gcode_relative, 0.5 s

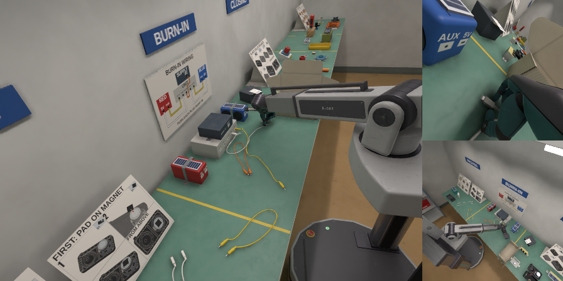R 464 -530 -2, -11 3 -99, -21 -98 0, 8, tips 18 29 105, 18 67 105, 7 36 83, -8 29 74, -18 31 66. Base. Camera 375 702 785, 29 -76 -58, -96 -25 -15

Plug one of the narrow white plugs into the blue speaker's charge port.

G91 G1 X-0.4 Y0.6 Z0.3 A0.4 B1.7 C-0.1 S9.4
M100 (middle) 0.2 0.3 1.8
M100 (ring) -0.7 1.2 3.0
M100 (little) -0.7 1.5 3.6
